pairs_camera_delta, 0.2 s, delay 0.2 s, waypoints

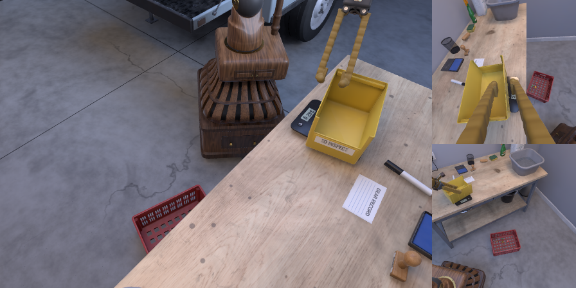R 331 -186 827, -23 94 23, -90 -30 33, 38. Camera 1587, 1 -63 -78

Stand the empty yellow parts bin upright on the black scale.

position x=+26 y=-75 z=-21 rotation rx=+0.4 ry=-0.4 rz=+0.3 grip=+42
